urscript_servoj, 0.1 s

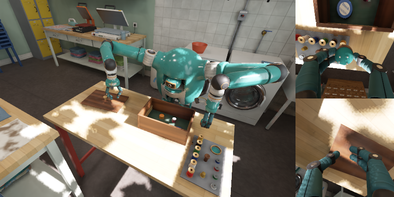R joints 112 95 -82 118 103 -84 99, 441 -317 93, -1 0 -100, 62 -78 -1, 23, tips 0 -21 146, 12 20 147, -12 20 147. L joints 134 91 -97 118 -71 85 -124, 441 282 146, 2 0 -100, -100 -7 -2, 38, tips 0 28 145, 12 -28 147, -12 -27 146. Torso joints 392. Base. Camera 1074 253 679, -73 -36 -58, -46 89 3
servoj([1.9480, 1.6509, -1.4240, 2.0541, 1.8002, -1.4669, 1.7268]) # right
rq_move(207) # right
set_thumb([0.000, -0.021, 0.146]) # right
set_index([0.012, 0.020, 0.147]) # right
set_middle([-0.012, 0.020, 0.147]) # right
servoj([2.3325, 1.5948, -1.6898, 2.0586, -1.2360, 1.4836, -2.1671]) # left
rq_move(178) # left
set_thumb([0.000, 0.028, 0.145]) # left
set_index([0.012, -0.028, 0.147]) # left
set_middle([-0.012, -0.027, 0.146]) # left
set_torso([0.392])
set_base([0.000, 0.000, 0.0000])

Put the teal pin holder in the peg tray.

servoj([1.9483, 1.6504, -1.4241, 2.0537, 1.7999, -1.4678, 1.7269]) # right
servoj([2.3207, 1.6552, -1.7720, 1.9771, -1.2794, 1.4488, -2.3341]) # left
rq_move(208) # left
set_thumb([0.000, 0.018, 0.142]) # left
set_index([0.012, -0.019, 0.145]) # left
set_middle([-0.012, -0.019, 0.144]) # left
set_base([0.000, 0.000, 0.0004])
